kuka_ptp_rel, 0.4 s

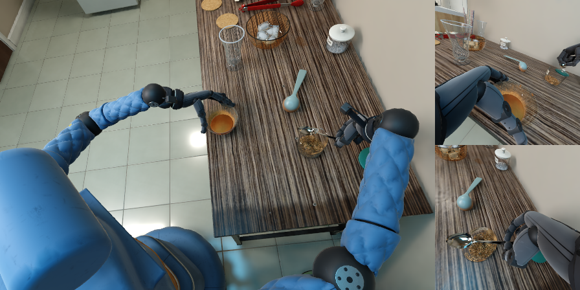R joints 115 32 -91 48 101 -74 23, 761 -267 82, -31 29 -91, 95 1 -32, 0, tips 17 36 107, 24 51 108, 6 44 65, -13 42 58. L joints 64 40 -42 111 56 -54 70, 640 82 49, 0 -77 -64, -100 0 -1, 96, tips 18 29 112, 29 -106 124, 6 -105 125, -17 -101 121. Torso joints 131. Camera 345 -272 741, 27 37 -89, 64 -76 -13

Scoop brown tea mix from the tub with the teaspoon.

R: PTP_REL {A1 3.06, A2 3.44, A3 -3.05, A4 19.56, A5 -4.48, A6 2.89, A7 22.56}
L: PTP_REL {A1 -0.02, A2 -0.06, A3 -0.05, A4 -0.12, A5 0.01, A6 0.06, A7 -0.07}
